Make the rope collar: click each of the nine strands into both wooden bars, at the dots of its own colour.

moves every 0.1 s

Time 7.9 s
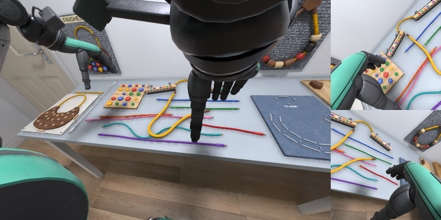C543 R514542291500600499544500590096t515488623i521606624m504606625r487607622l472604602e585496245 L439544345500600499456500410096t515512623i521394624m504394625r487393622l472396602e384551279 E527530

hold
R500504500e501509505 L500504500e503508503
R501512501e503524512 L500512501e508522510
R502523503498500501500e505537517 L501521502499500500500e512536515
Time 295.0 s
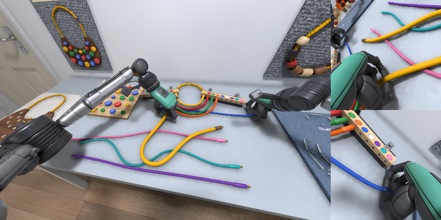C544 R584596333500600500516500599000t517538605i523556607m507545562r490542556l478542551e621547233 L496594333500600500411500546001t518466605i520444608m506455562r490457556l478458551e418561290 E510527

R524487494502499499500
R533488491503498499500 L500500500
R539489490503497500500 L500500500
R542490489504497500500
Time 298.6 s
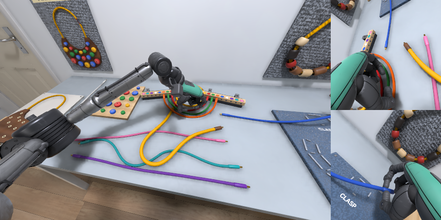C544 R648572318499598519496481598000t517538605i523556607m507545562r490542556l478542551e626534205 L521584333500600500404500472016t517475606i517431608m506457574r490460566l478461559e425559294 E510527

L520499499500479500500
L520499499500479500500
L521499500500479500500
L521499500501478500500
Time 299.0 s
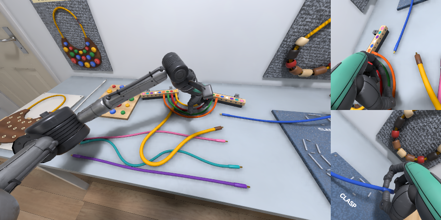C544 R648572318499598519496481598000t517538605i523556607m507545562r490542556l478542551e626534205 L529584333500600500416500446016t517475606i517431608m506457574r490460566l478461559e431559295 E510527

L521499499501478500500
L521499499500479500500
L521500499500479500500e526495504
L522501499500479500500
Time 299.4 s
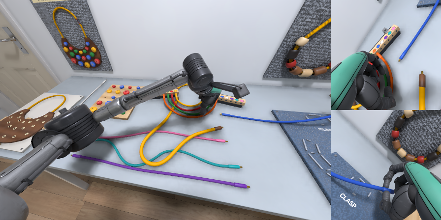C544 R648572318499598519496481598000t517538605i523556607m507545562r490542556l478542551e626534205 L538583332500600500436500423016t517475606i517431608m506457574r490460566l478461559e442558297 E510527

L524503499500479500500
R500499500501500500500 L526504499500479500500
L528506498501479500500
R500500499 L527507498501481500500
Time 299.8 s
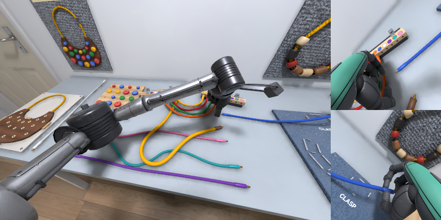C544 R648572318499598520496480598000t517538605i523556607m507545562r490542556l478542551e626534205 L548585332500600500461500408016t517475606i517431608m506457574r490460566l478461559e456556296 E510527

L525507499500483500500e535490494
L519505499500487500500e526487496
L513502499501491500500e517488498
hold
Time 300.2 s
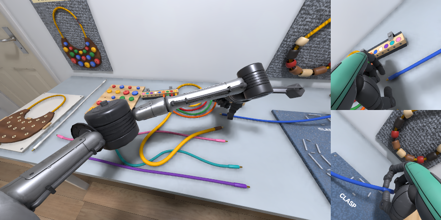C544 R648572318499598520496480598000t517538605i523556607m507545562r490542556l478542551e626534205 L556587332500600500479500402016t517475606i517431608m506457574r490460566l478461559e467553295 E510527

L501500500500498500500
hold
hold
hold
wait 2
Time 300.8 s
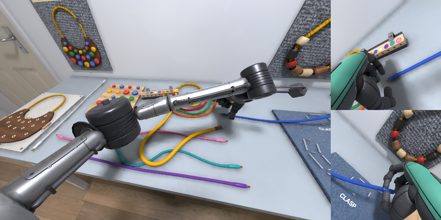C544 R648572318499598520496480598000t517538605i523556607m507545562r490542556l478542551e626534205 L557587332500600500481500402016t517475606i517431608m506457574r490460566l478461559e468552294 E510527

hold
hold
hold
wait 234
L503506504500504500500t500499500i500501500e499496501
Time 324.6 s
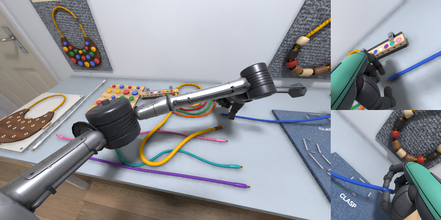C544 R648572318499598520496480598000t517538605i523556607m507545562r490542556l478542551e626534205 L557587332500600500481500402016t517475606i517431608m506457574r490460566l478461559e468552294 E510527

L507512509500507500500t500497500e499493502
L508517512500508499500t501493498i501506498m500500498r500500499l501499499e500491502
L508519511500507499500t500499500i500502500m499500500r500500501l501500500e501493501
L505517507500505499500t500498499i500503499r500499500e500495501
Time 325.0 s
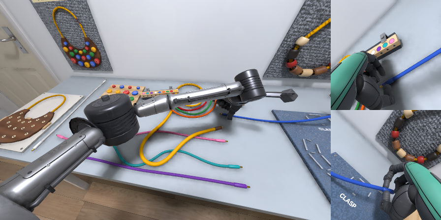C544 R648572318499598520496480598000t517538605i523556607m507545562r490542556l478542551e626534205 L560594336500600500471500404009t517470605i518435607m506457573r490460565l479461559e468549295 E510527

L502516502t501490496i502511496m500500498r500499498l500500499e500499501
L500513500t500499501i500501501m500500501r501500500l500500501e499499501
L499509500t501494498i501507498m500500499r500500499l500500499e500498501
L499506500t500505502i499495503m500500502r500500501l500500501
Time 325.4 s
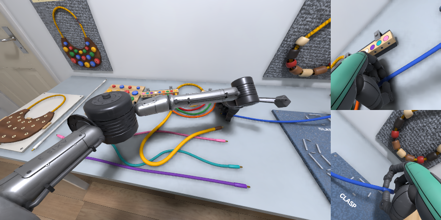C544 R648572318499598520496480598000t517538605i523556607m507545562r490542556l478542551e626534205 L561598337501600500469500405001t518465604i519441605m506457573r490460565l479461559e468548295 E510527

L499506500500500501500t500506503i499494504
Li499498504r500500501
Lt500504503i500501504
Li500502503
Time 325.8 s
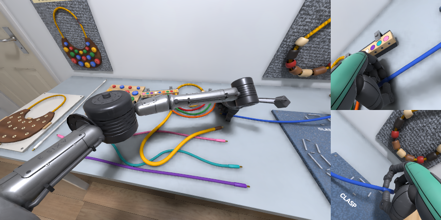C544 R648572318499598520496480598000t517538605i523556607m507545562r490542556l478542551e626534205 L561598337500600501469501405003t518467605i519442606m506457574r490460566l478461560e468548296 E510527

Li500502502
Li500503502
hold
Li500503502
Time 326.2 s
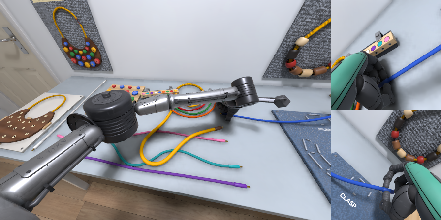C544 R648572318499598520496480598000t517538605i523556607m507545562r490542556l478542551e626534205 L561598337501600501469501405003t518468606i519444607m506457574r490460566l478461560e468548296 E510527

Li500503501
Li500504501
Li500499501
Lt500491497i501506497m500500498r500500499l501500499
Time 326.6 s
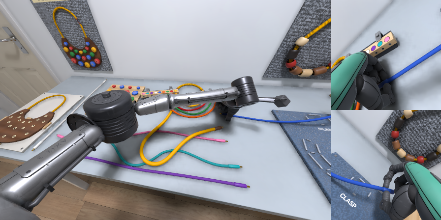C544 R648572318499598520496480598000t517538605i523556607m507545562r490542556l478542551e626534205 L561598337501600501469501405002t518469606i519446607m506457574r490460566l478461560e468548296 E510527

Lt502482491i503514491m500500497r500500497l501500497
Lt503476486i505520485m500500497
Lt503477486i505521485m500500497r500500497l501500497
Lm500500497r500500497l501500497
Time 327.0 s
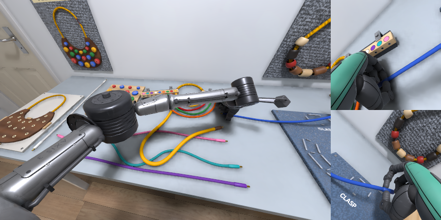C544 R648572318499598520496480598000t517538605i523556607m507545562r490542556l478542551e626534205 L561598337501600501469501405000t519464604i519446606m506457571r490460563l479461557e468548296 E510527

Lm500500497
Lt502478487i505522485m500500497r500500497l500500498
Lm500500497r500500497l500500498
hold
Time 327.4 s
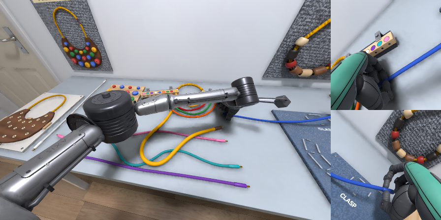C544 R648572318499598520496480598000t517538605i523556607m507545562r490542556l478542551e626534205 L561598337501600501469501405000t518463605i519446607m506457567r490460559l479461554e468548296 E510527

Lt503478485i506523483m500500497r500499498l500499498
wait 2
Lm500499498r499499499l500499499
hold
R500500501t503517490i499484490m500500501r500501500l500500501 L499507499
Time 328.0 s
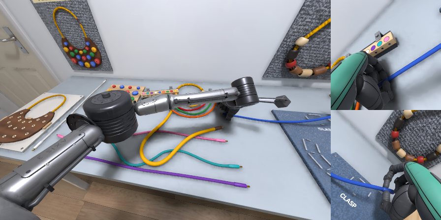C544 R648572318499598520496480598000t517538605i523556607m507545562r490542556l478542551e626534205 L561598337501600501469501405000t518464605i519446607m506456563r490459557l478459551e468548296 E510527

R500499501t504522485i500479485 L499505499m500499499r500499499l500499499
R500496501i501478484 L498500499
R498493501t505523485i504477483 L497492499
R494490501500499500500m500500499l501500500 L495481500500501500500e494489504
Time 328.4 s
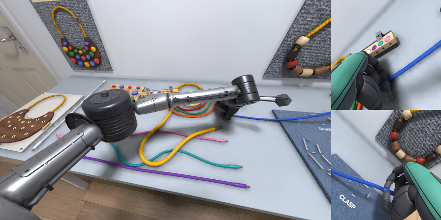C544 R647570318499598520496480598000t516538605i519556608m507545563r490543556l478542551e626534205 L560596336500600500469500405000t518464605i519446608m506455562r490458556l478458551e467547295 E510527

R487488501500498500500t505523484i505477482 L491468500t503476484i506524481r500499500e487482506
R479487501500497501500 L485460499501502499500e480479508
R471488502501497501500 L479454500500503498500e474480509
R465489503501496501500 L475452500500505498500e469482508
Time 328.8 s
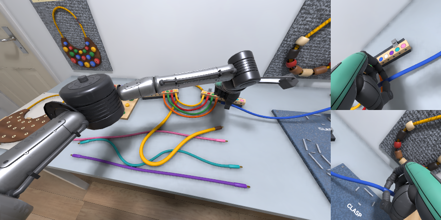C544 R638565319497598521492479597000t516538605i519555608m507545562r490543556l478542551e626533204 L553580337502600501466502406000t518464606i519446608m506455562r490457556l478458550e460539299 E510527

R462490504501495502500 L473453501501506497500e468484507
R462491504502493502500 L472459500502507497500e466487505
R461494504503491503500 L471468500502509496500
R460496504503488504500 L471479500503512494500
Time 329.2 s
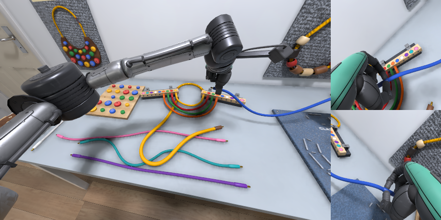C544 R623562320492597523483476595000t516538605i519555608m507545562r490543556l478542551e626533203 L542564337508600504456507411000t518464606i519446608m506455562r490457556l478458550e446534301 E510527

R458498505504485505500 L470490501504515492500
R457499505505483505500 L469497502504517492500
R457500505505483505500 L468500502504518491500
R458500504505483505500 L469500501505519491500
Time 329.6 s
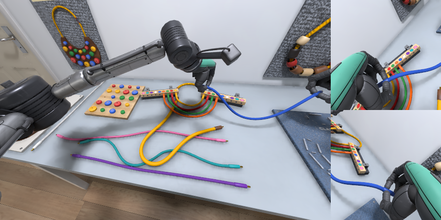C544 R605562322480595526463468587000t516538605i519555608m507545562r490543556l478542551e626534206 L530562337521598507438519424000t518464606i519446608m506455562r490457556l478458550e426539298 E510527

R457500505505482505500e500503513 L469500501505519491500e453512482
R457500505505482505500 L469501501504518491500e457509480
R458499505505482505500 L469501501504518491500
R458502504504483505500 L469502501504518491500
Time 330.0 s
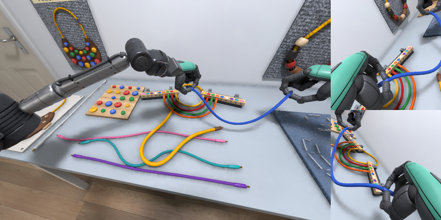C544 R588562324467591526445460573000t516538605i519555608m507545562r490543556l478542551e626537212 L519563338535594506424532444000t518464606i519446608m506455562r490457556l478458550e409545291 E510527

R458501506505483505500 L469500502504519491500
R456501506505483505500 L469500502504518491500
R455500505504484505500 L468500502505517491500
R454500505504485505500 L467500501505516491500
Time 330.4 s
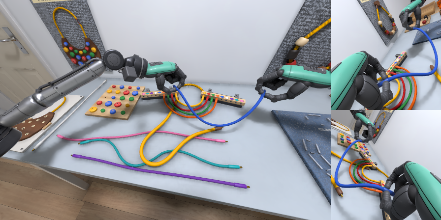C544 R569562326456587522433452557000t516538605i519555608m507545562r490543556l478542551e625541221 L506563339547588502418545465000t518464606i519446608m506455562r490457556l478458550e398550283 E510527

R453500505504486505500e493510528 L467501501504516492500
R455501506504487504500e492509528 L468503502503515493500
R460504508503488503500e490510528 L471506505503513494500
R469511512503490503500e488513527 L475511509503510495500
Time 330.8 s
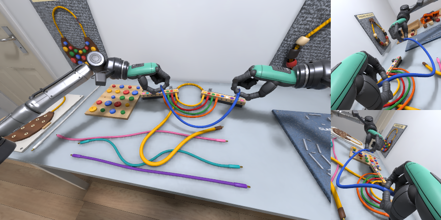C544 R552563329448583518427446541000t516538605i519555608m507545562r490543556l478542551e622545232 L494564340555583497418554483000t518464606i519446608m506455562r490457556l478458550e395555278 E510527

R481520516502494502500 L483520515502507497500
R493529521501497501500 L490529521501505498500
R503535525 L497535526
R508537526 L500537528e521511513
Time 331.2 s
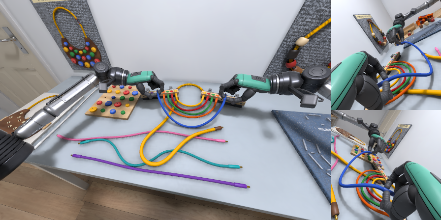C544 R549575338446582517426444538000t516538605i519555608m507545562r490543556l478542551e616552242 L490576349558582495418557488000t518464606i519446608m506455562r490457556l478458550e400560280 E510527

R510536525 L501536527
R509532522 L500531524
R508525518e487507516 L499525519
R506518513 L499518514
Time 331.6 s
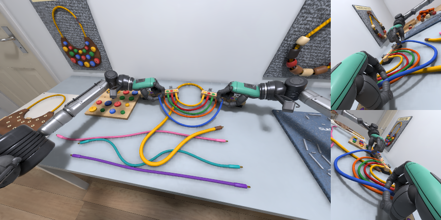C544 R553587346446582517426444538000t516538605i519555608m507545562r490543556l478542551e610557249 L490588357557582495418556488000t518464606i519446608m506455562r490457556l478458550e408564284 E510527

R504510508 L499511509
R501506503500500500500 L500505504
R501501501 L500502501
L500500500
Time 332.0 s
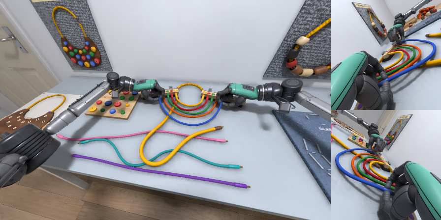C544 R553589348446582517426444538000t516538605i519555608m507545562r490543556l478542551e608558251 L490590359557582495418556488000t518464606i519446608m506455562r490457556l478458550e411564286 E510527

R500499500
hold
hold
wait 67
R500502501500501500500 L501502501501502500500
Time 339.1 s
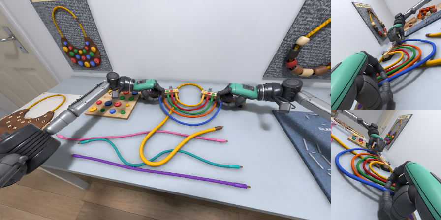C544 R553589348446582517426444538000t516538605i519555608m507545562r490543556l478542551e608558251 L490590359557582495418556488000t518464606i519446608m506455562r490457556l478458550e411564286 E510527

R501505502500503500500 L501504503502504500500
R501506503 L501504504502504500500
R502503503 L500502504
R501501503 L500500504
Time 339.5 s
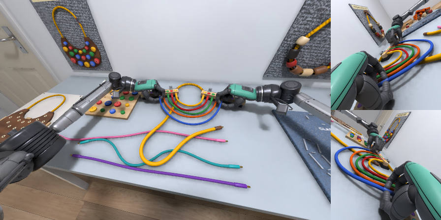C544 R554591349446582518427444540000t516538605i519555608m507545562r490543556l478542551e607558251 L490592361557582494418556493000t518464606i519446608m506455562r490457556l478458550e414564287 E510527

R502500504 L499500504
R502499505 L500500505
R503499506 L500500506
L499499505
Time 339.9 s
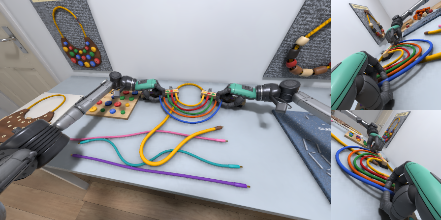C544 R554591351446582518427444540000t517538605i519555608m507545562r490543556l478542551e606559253 L491592362557582494418556493000t518464606i519446608m506455562r490457556l478458550e417564289 E510527

hold
hold
hold
hold
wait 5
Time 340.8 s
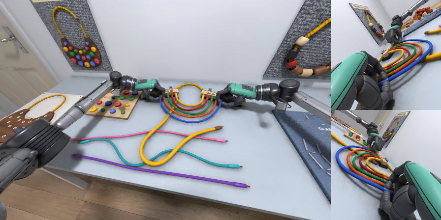C544 R555591351446582518427444540000t517538605i519555608m507545562r490543556l478542551e606559254 L491592363557582494418556493000t518464606i519446608m506455562r490457556l478458550e417564289 E510527

hold
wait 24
R503500502500499500500 L497500505501500500500
R505500502501498499500 L495500506502501500500
R506500503502499499500 L494500507502501500500
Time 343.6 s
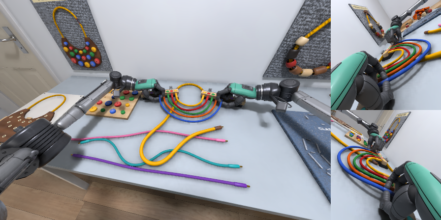C544 R555591351446582518427444538000t517538605i519555608m507545562r490543556l478542551e605559255 L490592363557582495418556495000t518464606i519446608m506455562r490457556l478458550e417563290 E510527

R506500504502501499500 L494500508502499500500
R505499505502502499500 L496499508502498500500
R504498505502502499500 L498498507502498500500
R502499505502502499500t505524483i506476481 L499498507502498500500t503476483i506525479
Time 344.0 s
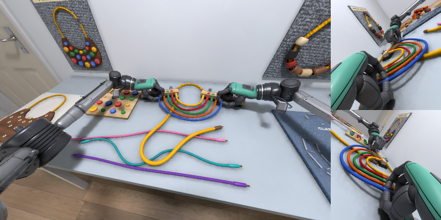C544 R556591352447583520426444537000t517538606i519556609m507545562r490543556l478542551e605559255 L490592364557582497418556497000t519463606i519446609m506455562r490457556l478458550e417563290 E510527

R501499505 L500500508502497500500
R501500505502502499500 L500501507
R502502504 L499502506502498500500
R504502503502502499500 L497502505502498500500
